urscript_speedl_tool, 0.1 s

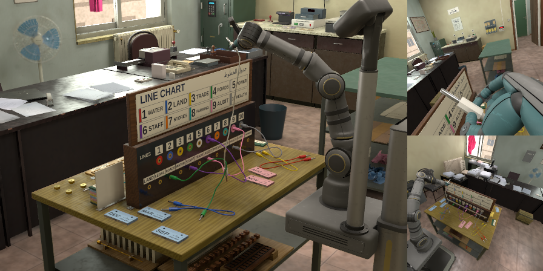R 105 353 2018, -62 50 60, 70 0 72, 2, tips 15 29 90, 15 49 91, 5 37 53. Base. Camera 942, 0 32 95, 100 1 0

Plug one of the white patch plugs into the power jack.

speedl(in_tool([0.016, 0.025, 0.003, 0.06, -0.02, -0.04]), a=5)
rq_move(255)
set_thumb([0.000, 0.000, 0.000])
set_index([0.000, 0.000, 0.000])
set_middle([0.000, 0.000, 0.000])
set_base([0.000, 0.000, 0.00])
